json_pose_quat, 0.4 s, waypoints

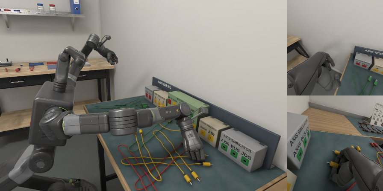R 681 -444 -4, 35 -11 -93, -28 -96 0, 5, tips 18 32 106, 18 59 108, 6 43 74, -10 40 66, -21 39 60. L 439 309 273, 39 -27 -88, -57 -82 0, 13, tips 17 -27 106, 17 -67 108, 6 -44 74, -10 -40 66, -21 -39 59. Base. Camera 231 -990 531, 29 89 -35, 95 -30 2
{"right": {"position": [0.681, -0.444, -0.004], "rotation": [0.028, 0.972, -0.141, 0.186], "gripper": 0.005, "thumb": [0.018, 0.032, 0.106], "index": [0.018, 0.059, 0.108], "middle": [0.006, 0.043, 0.074], "ring": [-0.010, 0.040, 0.066], "little": [-0.021, 0.039, 0.060]}, "left": {"position": [0.439, 0.309, 0.273], "rotation": [0.074, 0.926, -0.287, 0.235], "gripper": 0.013, "thumb": [0.017, -0.027, 0.106], "index": [0.017, -0.067, 0.108], "middle": [0.006, -0.044, 0.074], "ring": [-0.010, -0.040, 0.066], "little": [-0.021, -0.039, 0.059]}, "base": [0.000, 0.000, 0.000]}

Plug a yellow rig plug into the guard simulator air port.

{"right": {"position": [0.681, -0.444, -0.006], "rotation": [0.028, 0.972, -0.141, 0.185], "gripper": 0.000, "thumb": [0.019, 0.045, 0.100], "index": [0.020, 0.046, 0.101], "middle": [0.006, 0.043, 0.071], "ring": [-0.010, 0.040, 0.063], "little": [-0.021, 0.039, 0.058]}, "left": {"thumb": [0.017, -0.026, 0.106], "little": [-0.022, -0.039, 0.059]}}
